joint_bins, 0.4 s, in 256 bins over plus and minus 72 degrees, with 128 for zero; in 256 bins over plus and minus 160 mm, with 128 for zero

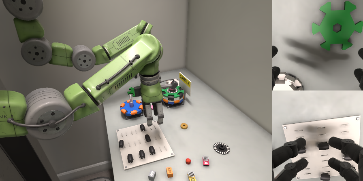R joints -21 -30 81 59 125 141 -119, 428 -68 99, 0 0 -100, -10 -100 0, 33, tips 18 -25 147, 18 25 147, -18 24 146, -18 -24 146. L joints 11 -7 61 54 127 139 55, 510 278 76, -1 -1 -100, -49 87 0, 122, tips 18 69 147, 18 -69 147, -18 -69 147, -18 69 147. Torso joints 719. Base. Camera 293 -544 513, 15 85 -51, 97 -24 -10

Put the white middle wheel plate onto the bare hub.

128 128 128 128 128 128 128 67 128 128 128 128 128 128 128 128 128 128 128 128 124 153 119 107 136 117 88 247 128 128 128 128 128 128 128 128 128 128 128 128 128 128 128 128
